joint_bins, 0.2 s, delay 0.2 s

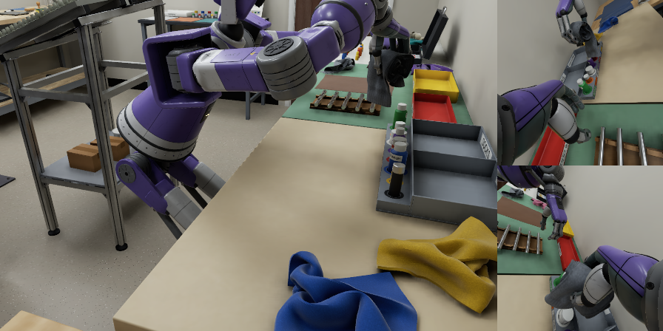R joints 133 31 -70 100 89 -69 17, 533 28 218, 8 12 -99, 57 81 14, 31, tips 15 23 124, 21 69 125, 4 68 125, -13 64 122. L joints 101 64 -36 101 100 -90 -21, 505 279 152, 0 0 -100, -57 82 0, 42, tips 15 -18 124, 24 -75 125, 6 -76 125, -10 -40 66. Torso joints 302. Base. Camera 549 -1066 455, -30 84 -45, 94 34 0

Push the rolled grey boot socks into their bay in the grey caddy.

128 128 128 128 128 128 128 79 128 128 128 128 128 128 128 128 128 128 128 128 128 128 128 128 128 128 129 112 128 128 128 128 128 128 128 128 128 128 128 128 128 129 129 128
